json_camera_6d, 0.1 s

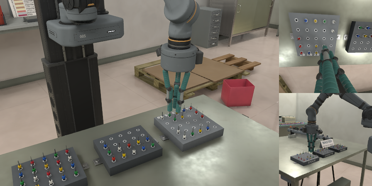R 112 44 785, 0 89 46, -29 44 -85, 15. Camera 484, -1 -89 -46
{"arm": {"position": [0.112, 0.044, 0.785], "rotation": [0.958, 0.131, -0.256, -0.287, 0.444, -0.849], "gripper": 0.015}}

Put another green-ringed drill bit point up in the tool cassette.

{"arm": {"position": [0.116, 0.060, 0.795], "rotation": [0.958, 0.127, -0.257, -0.287, 0.447, -0.847], "gripper": 0.015}}
